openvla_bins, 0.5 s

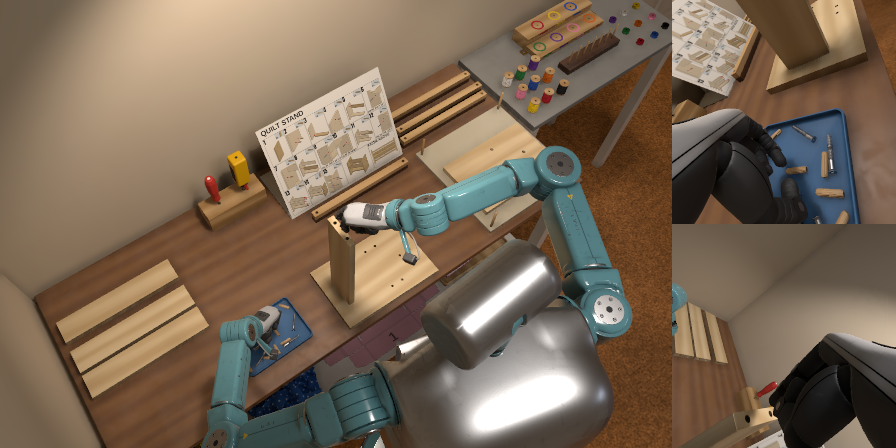R 26 10 1358, -30 26 92, -92 -34 -21, 0, tips 21 44 80, 17 48 124, 6 44 74. L -169 291 1613, 3 58 81, -33 77 -54, 8, tips 17 -30 107, 18 -62 108, 6 -44 74. Base. Camera 2397, -2 -51 -86

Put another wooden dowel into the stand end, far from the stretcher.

128 128 128 128 128 128 0 128 128 128 128 128 128 128 128 128 127 116 144 143 176 206 16 129 122 128 128 127 129 128 128 128 128 128 128
